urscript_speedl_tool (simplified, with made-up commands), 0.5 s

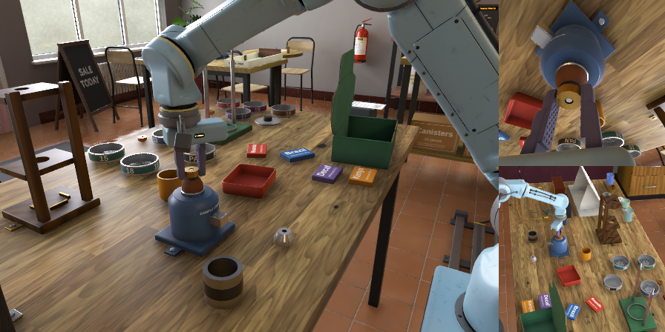R -118 268 612, 0 100 0, -91 0 -42, 25. Camera 401, 0 39 92, 100 1 0

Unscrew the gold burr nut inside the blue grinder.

speedl(in_tool([0.022, -0.013, -0.003, 0.00, 0.00, -2.10]), a=5)
rq_move(194)
